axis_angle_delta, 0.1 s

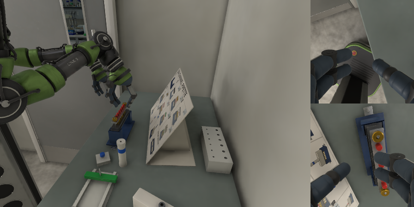R 343 -171 192, 1 3 -100, -62 78 1, 30, tips 0 -24 145, 12 23 146, -12 23 146. L 364 109 120, 11 13 -99, 37 -93 -8, 26, tips 0 22 145, 12 -21 147, -12 -21 147. Base. Camera 69 -754 533, 53 70 -47, 80 -60 2

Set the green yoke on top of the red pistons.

right position: 0.1 -0.1 -0.1; gripper: 3.0; thumb: 0.0 0.0 0.0; index: 0.0 0.0 0.0; middle: 0.0 -0.1 0.0
left position: 0.1 -0.1 0.0; gripper: 2.6; thumb: 0.0 0.0 0.0; index: 0.0 0.0 0.0; middle: 0.0 -0.1 0.0
base: -0.4 0.6 -1.5
